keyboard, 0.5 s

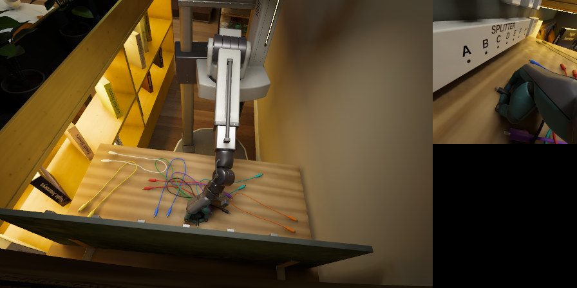R 8 903 249, 9 88 -46, -98 0 -18, 0, tips 19 34 103, 19 58 103, 6 36 87, -9 32 78, -18 32 70. Base. Camera 899, 8 81 58, 100 -9 0

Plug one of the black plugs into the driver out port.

> r6 w4 thumb 1 12 -6 index 2 -9 -6 middle 0 -3 -6 ring 0 -1 -4 little 2 -1 -6
